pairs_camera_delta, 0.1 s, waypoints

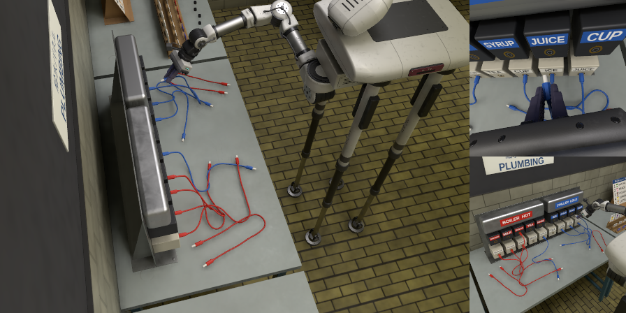R -287 -337 1963, -62 64 45, -43 -76 49, 12. Base. Camera 1640, 3 -57 -82

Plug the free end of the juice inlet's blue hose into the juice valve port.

position x=-19 y=+5 z=-3 rotation rx=-0.1 ry=+5.0 rz=+8.1 grip=-12 | base forward=+0 left=+0 turn_left=+0.0
